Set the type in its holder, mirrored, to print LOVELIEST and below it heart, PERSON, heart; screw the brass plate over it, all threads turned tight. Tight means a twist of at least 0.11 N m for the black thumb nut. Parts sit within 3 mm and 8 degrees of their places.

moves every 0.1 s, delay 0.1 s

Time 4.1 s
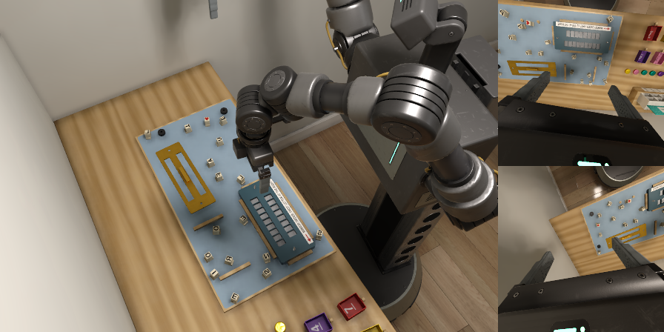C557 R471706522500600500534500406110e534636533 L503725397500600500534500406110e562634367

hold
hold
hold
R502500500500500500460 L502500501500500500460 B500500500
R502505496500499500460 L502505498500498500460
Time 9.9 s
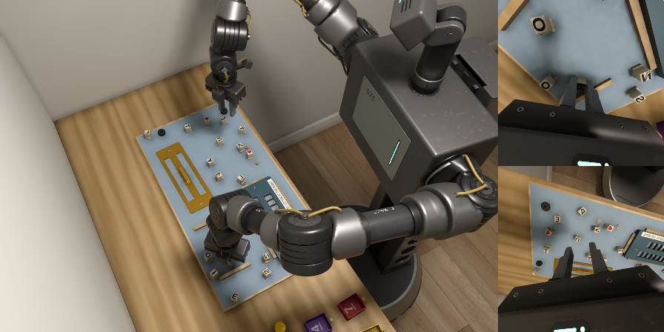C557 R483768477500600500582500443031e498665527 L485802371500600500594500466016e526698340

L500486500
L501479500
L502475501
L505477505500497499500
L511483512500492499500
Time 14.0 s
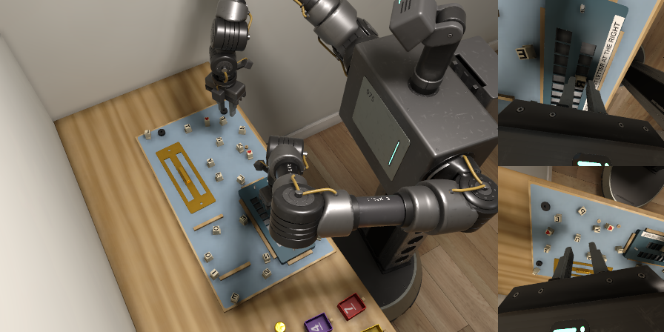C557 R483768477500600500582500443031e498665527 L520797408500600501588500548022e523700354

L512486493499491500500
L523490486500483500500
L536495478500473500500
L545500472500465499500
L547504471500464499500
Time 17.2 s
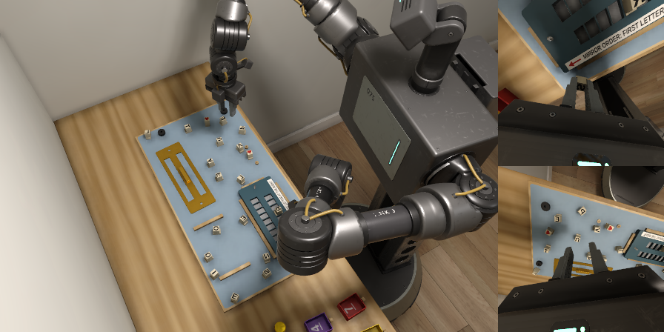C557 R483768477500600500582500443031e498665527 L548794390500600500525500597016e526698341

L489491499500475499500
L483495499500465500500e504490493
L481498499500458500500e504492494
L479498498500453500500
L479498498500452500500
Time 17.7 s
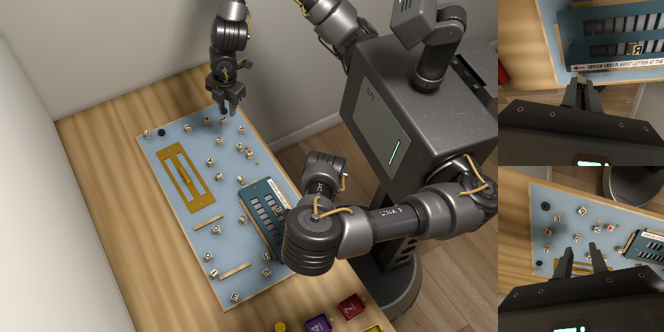C557 R483768477500600500582500443031e498665527 L542789390501600500473500596016e528691338

L479499498500452500500
L479500498500451500500
L478501498499451501500
L479501499499452501500e499502500
L479501499500452500500e500501499
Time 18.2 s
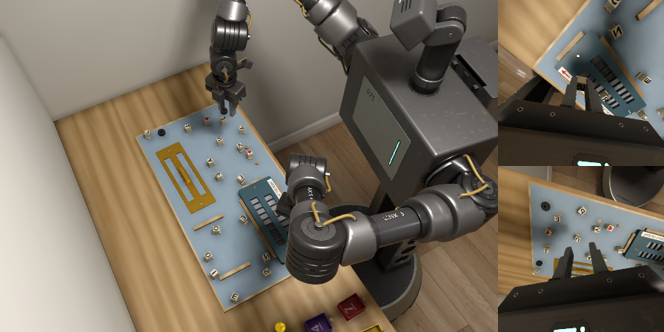C557 R483768477500600500582500443031e498665527 L530788389500600500407500538016e529692334

L480502499500455500500e500502497
L482503498500460500500e499506499
L486504499500468500500e499505498
L491505499500479500500e499505499
L496504500500488501500
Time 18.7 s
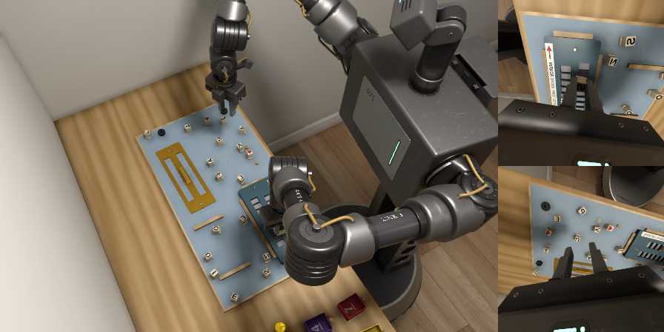C557 R483768477500600500582500443031e498665527 L520789388500600500406500466016e529694334

hold
L500500500
hold
hold
L500506500500500499500
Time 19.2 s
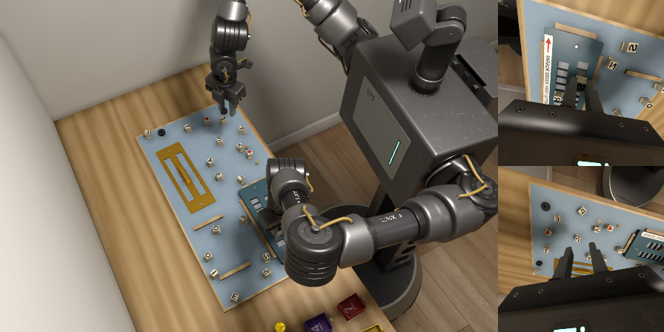C557 R483768477500600500582500443031e498665527 L519791388500600500412500452016e528695334

L501512499
L501514499
L500514500
L500511500
L501509500
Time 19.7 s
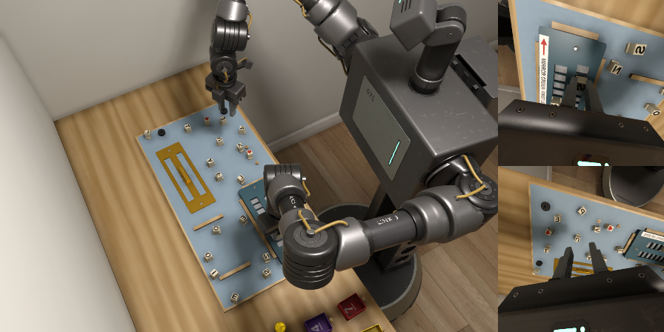C557 R483768477500600500582500443031e498665527 L519797388501600500412501452016e528700334

L500507500
L500505500
hold
L500501500
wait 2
L500500500
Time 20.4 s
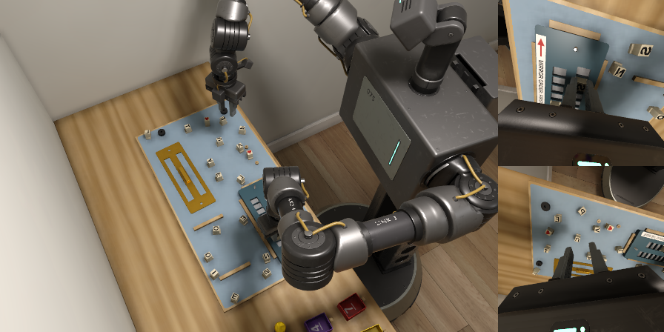C557 R483768477500600500582500443031e498665527 L519800388500600500412500452016e527703335

hold
hold
hold
L500500500500500500515
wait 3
L500498500
L500493500
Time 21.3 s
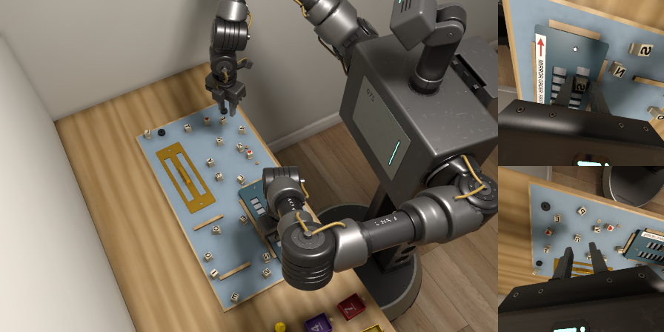C557 R483768477500600500582500443031e498665527 L519800388500600500412500452031e527703335

L500488499
L500485498
L497484496500498500500
L492487489500495500500
L486491478500491500500
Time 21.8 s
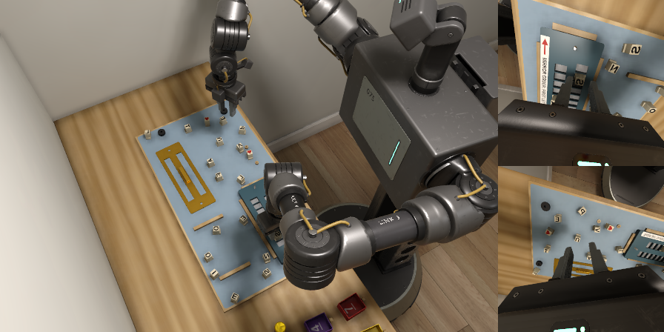C557 R483768477500600500582500443031e498665527 L518793387500600500413500451031e528698333

L479496467500487500500
L473499459500483500500
L470501455500481500500e513500476
L470502454500481500500e511501481
L470503455499481500500e508503486
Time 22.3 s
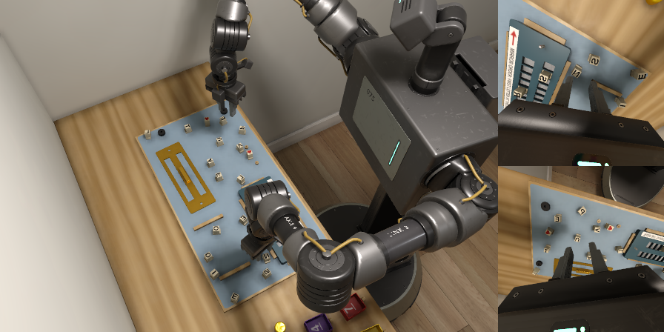C557 R483768477500600500582500443031e498665527 L508791372501600500426501433031e534697322

L470504456499482500500
L473505460500484501500
L479506468500486501500
L486507478499491501500
L492506488499495500500
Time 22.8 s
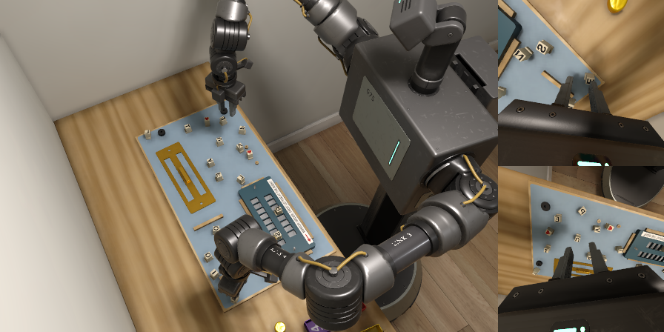C557 R483768477500600500582500443031e498665527 L491794348501600500454501411031e537700316

L497503496500498500500
L499501499
hold
hold
L500505502
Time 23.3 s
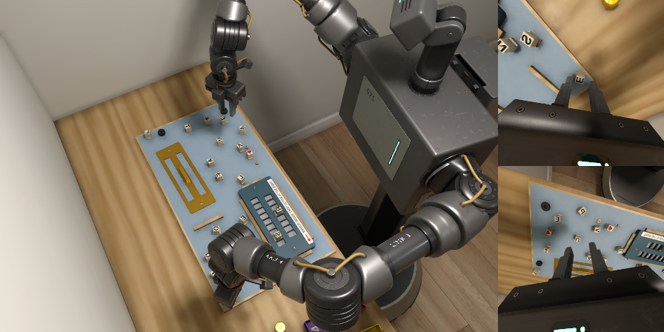C557 R483768477500600500582500443031e498665527 L489795344501600500458500409031e537702316

L500510503
L500513502
L500513500
L501510499
L500505499
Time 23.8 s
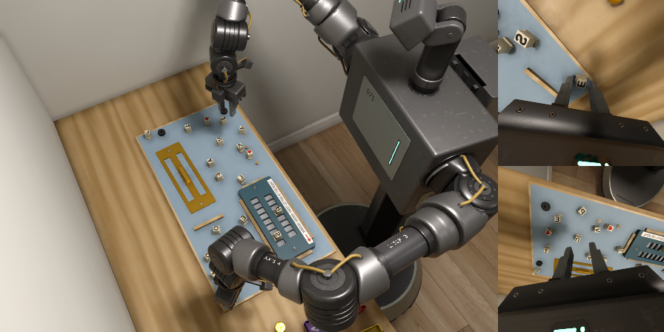C557 R483768477500600500582500443031e498665527 L489800345501600500458500409031e536705317

L500502500
hold
hold
hold
L500500500500500501469
hold
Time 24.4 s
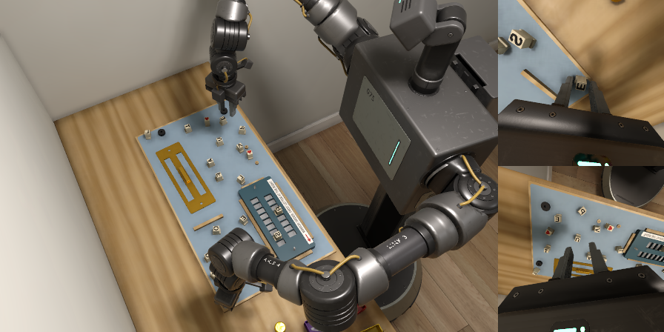C557 R483768477500600500582500443031e498665527 L489802345500600500458500409031e536706317

L501500500500500500500
hold
L500498500
L500491500
L500483500
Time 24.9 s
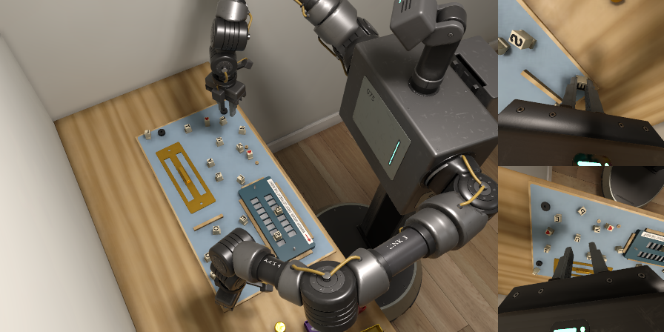C557 R483768477500600500582500443031e498665527 L489802345500600500458500409016e536706316

L501476501e503481499
L502474503500501500500
L506480511500504500500
L512488520500508500500
L518493532500513500500
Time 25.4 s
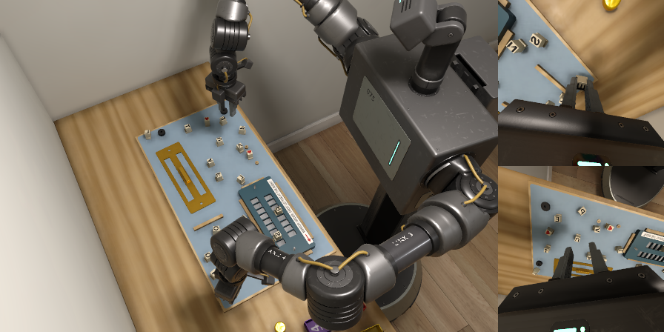C557 R483768477500600500582500443031e498665527 L489791346500600500456500410016e537698316

L523496542500516499500
L527498548500518499500
L528499550500519500500e489494520
L528500550500519500500e487494525
L528501549500518500500
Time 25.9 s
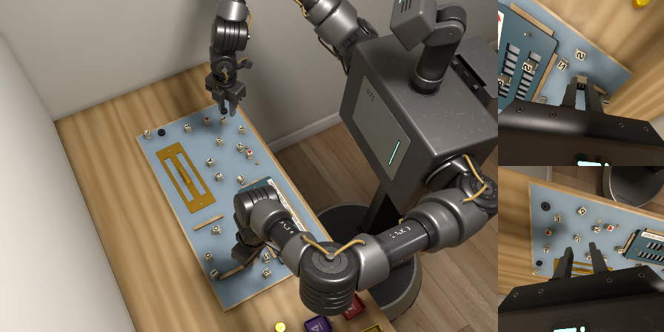C557 R483768477500600500582500443031e498665527 L503789369499600500431499428016e534695323

L526502545500517500500
L521503537500515499500
L515505527501510499500
L510506517501506500500
L505504507
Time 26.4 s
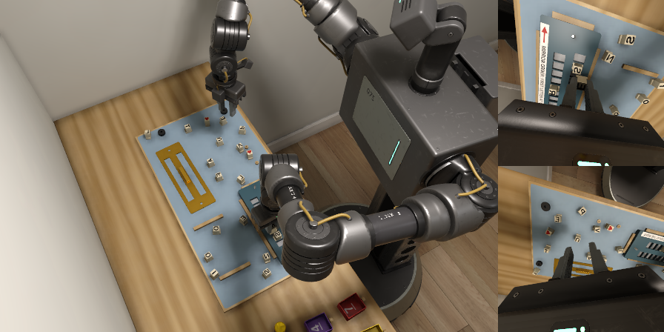C557 R483768477500600500582500443031e498665527 L515790391500600499413500450016e527696337

L501502502500501500500
hold
hold
L500505499
L501511499
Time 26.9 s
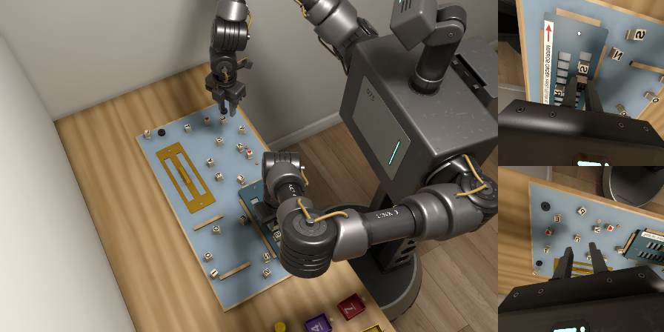C557 R483768477500600500582500443031e498665527 L516791393500600500412500452016e527697339

L501513499
L500513499
L500511500
L500508500
L500506500
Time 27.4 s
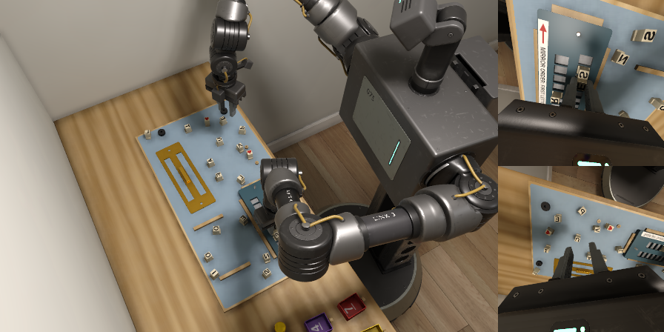C557 R483768477500600500582500443031e498665527 L517798392500600500412500452016e526702339

L500505500
L500503500
hold
hold
L500500500
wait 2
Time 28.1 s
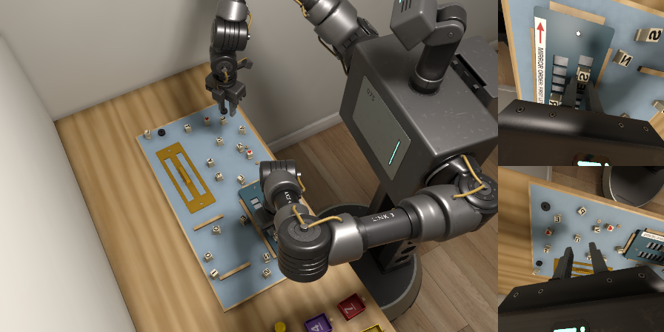C557 R483768477500600500582500443031e498665527 L516800392500600500412500452016e526704339

hold
L500500500500500500515
hold
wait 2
L500498500
L501493500
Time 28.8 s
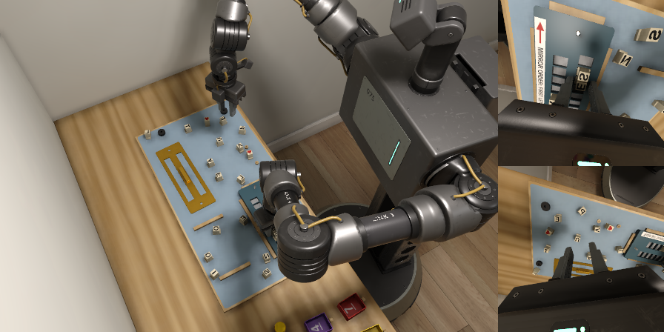C557 R483768477500600500582500443031e498665527 L516800392500600500412500452031e526704339

L500487499
L499484499
L496485496500499500500
L489487491500497500500
L480491484500495499500
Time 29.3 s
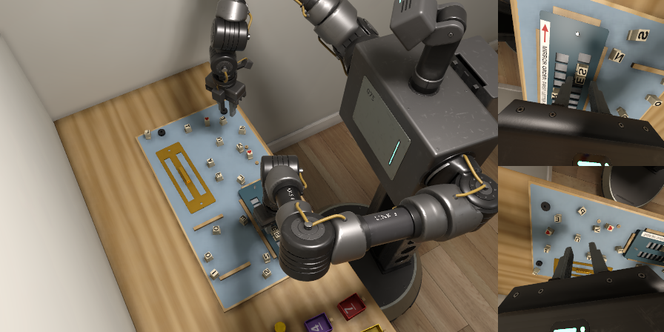C557 R483768477500600500582500443031e498665527 L516793392499600500412499452031e527699338

L470496477500494500500
L462499471500492500500
L459500468500491500500e504498491
L458501466500491500500
L457503466500491501500
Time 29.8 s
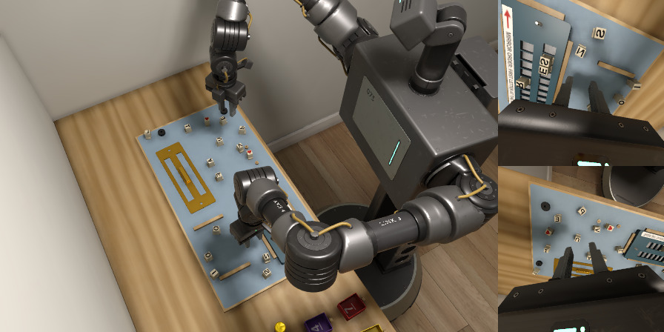C557 R483768477500600500582500443031e498665527 L499791379501600500419501441031e529698332

L459505468500491501500
L463505472499492501500
L470506477499494500500
L480507484500496500500
L489507491500497501500
